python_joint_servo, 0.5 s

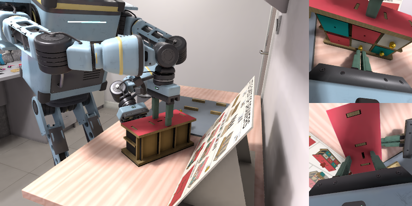R joints 99 4 -82 65 -105 91 159, 554 7 117, 0 0 -100, -99 16 0, 58. L joints 96 12 -124 110 5 -86 -60, 469 17 29, 83 -9 -55, -11 -99 0, 5. Torso joints 445. Base. Camera 1037 -540 426, -65 68 -33, 72 69 3
right.servo_j([1.720, 0.067, -1.425, 1.132, -1.836, 1.585, 2.778])
right.gripper.move(0.058)
left.servo_j([1.683, 0.205, -2.159, 1.915, 0.096, -1.497, -1.046])
left.gripper.move(0.005)
torso.move(0.445)
base.move(0.000, 0.000, 0.000)

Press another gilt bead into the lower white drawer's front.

right.servo_j([1.689, 0.058, -1.429, 1.105, -1.816, 1.583, 2.763])
right.gripper.move(0.057)
left.servo_j([1.699, 0.205, -2.141, 1.851, 0.113, -1.431, -1.069])
left.gripper.move(0.007)
torso.move(0.444)
